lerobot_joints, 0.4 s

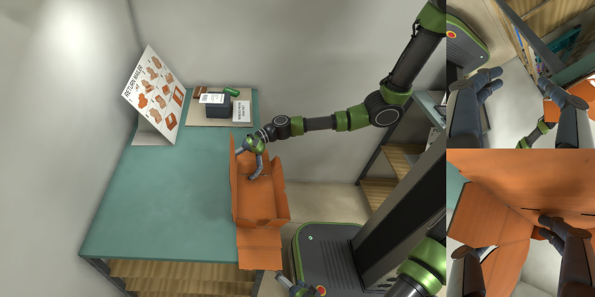R joints 4 -5 81 90 -28 140, 560 -92 894, 39 77 -51, -92 28 -28, 60, tips 0 -40 146, 12 36 146, -12 37 146. L joints 40 -4 75 77 -83 101, 419 258 825, 18 -66 -73, 81 -32 49, 58, tips 0 37 146, 12 -37 146, -12 -37 146. Torso joints 739. Base. Camera 590 497 1646, 5 -69 -73, -100 -5 -2
{"right_j1.pos": 4.3, "right_j2.pos": -4.5, "right_j3.pos": 80.8, "right_j4.pos": 89.9, "right_j5.pos": -28.5, "right_j6.pos": 140.1, "right_grip.pos": 48, "right_thumb_x.pos": 0.0, "right_thumb_y.pos": -40.1, "right_thumb_z.pos": 145.9, "right_index_x.pos": 11.5, "right_index_y.pos": 36.4, "right_index_z.pos": 146.0, "right_middle_x.pos": -11.5, "right_middle_y.pos": 37.4, "right_middle_z.pos": 146.3, "left_j1.pos": 40.3, "left_j2.pos": -4.3, "left_j3.pos": 74.6, "left_j4.pos": 77.3, "left_j5.pos": -82.9, "left_j6.pos": 100.9, "left_grip.pos": 46, "left_thumb_x.pos": 0.0, "left_thumb_y.pos": 37.5, "left_thumb_z.pos": 145.6, "left_index_x.pos": 11.5, "left_index_y.pos": -37.1, "left_index_z.pos": 146.4, "left_middle_x.pos": -11.5, "left_middle_y.pos": -37.2, "left_middle_z.pos": 146.4, "t1.pos": 739.0, "forward.pos": 0.0, "left.pos": 0.0, "turn_left.pos": 0.0}

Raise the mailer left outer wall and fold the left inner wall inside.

{"right_j1.pos": 3.7, "right_j2.pos": -4.6, "right_j3.pos": 78.6, "right_j4.pos": 94.7, "right_j5.pos": -27.8, "right_j6.pos": 133.1, "right_grip.pos": 60, "right_thumb_x.pos": 0.0, "right_thumb_y.pos": -39.3, "right_thumb_z.pos": 146.0, "right_index_x.pos": 11.5, "right_index_y.pos": 68.3, "right_index_z.pos": 145.0, "right_middle_x.pos": -11.5, "right_middle_y.pos": 37.7, "right_middle_z.pos": 146.3, "left_j1.pos": 35.5, "left_j2.pos": -7.6, "left_j3.pos": 92.3, "left_j4.pos": 74.8, "left_j5.pos": -84.7, "left_j6.pos": 119.4, "left_grip.pos": 48, "left_thumb_x.pos": 0.0, "left_thumb_y.pos": 39.7, "left_thumb_z.pos": 144.7, "left_index_x.pos": 11.5, "left_index_y.pos": -37.5, "left_index_z.pos": 146.4, "left_middle_x.pos": -11.5, "left_middle_y.pos": -37.1, "left_middle_z.pos": 146.4, "t1.pos": 737.6, "forward.pos": -0.2, "left.pos": 0.0, "turn_left.pos": 0.0}
